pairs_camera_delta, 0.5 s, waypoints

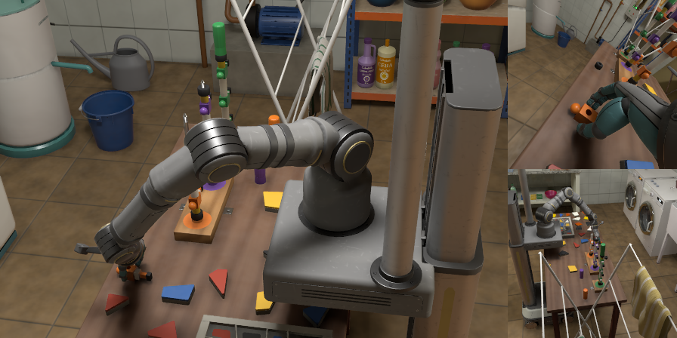R -269 217 1516, -16 76 63, 32 -56 76, 37, tips 13 15 104, 20 64 105, 6 65 106. Base. Camera 1069, -4 -81 -58

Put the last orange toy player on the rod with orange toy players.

position x=+0 y=+2 z=+1 rotation rx=-0.1 ry=+0.1 rz=+0.2 grip=-17 thumb thumb_x=+0 thumb_y=+10 thumb_z=+1 index index_x=+0 index_y=-11 index_z=+0 middle middle_x=+0 middle_y=-11 middle_z=+0 | base forward=+0 left=+0 turn_left=+0.0
